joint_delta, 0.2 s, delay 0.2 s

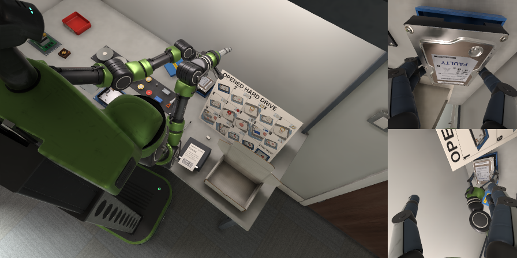R joints -4 9 133 -24 -64 -148, 617 -233 1164, 67 -1 -74, -66 45 -60, 126, tips 0 -75 146, 12 74 147, -12 74 147. L joints -26 46 39 11 -47 -162, 684 -144 894, -18 -34 -92, 97 -21 -11, 95, tips 0 56 145, 12 -56 147, -12 -56 147. Torso joints 670. Base. Camera -94 -437 2034, 39 15 -91, 45 -89 5

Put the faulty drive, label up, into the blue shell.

R499499500498503499500t500500500i500500500m500500500 L507512461543533482485t500465497i500529499m500529499 B500500500
